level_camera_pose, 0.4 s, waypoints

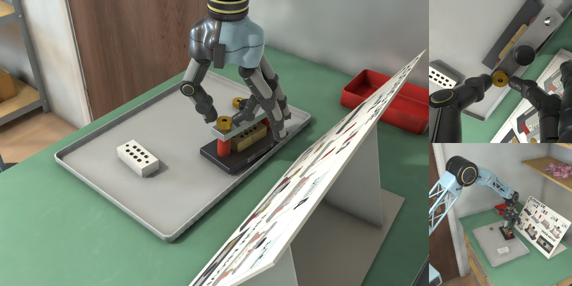R 18 430 614, -1 100 0, 98 1 -21, 24, tips 0 -25 176, 30 99 175, 0 22 178, -30 97 175. Camera 538, 0 63 78, 100 0 0
R505608404499600500598501479024t500500500i500500500m500500500r500500500

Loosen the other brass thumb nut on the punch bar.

R505607403499600499554500416028t500498500i500515490m500501499r500517490
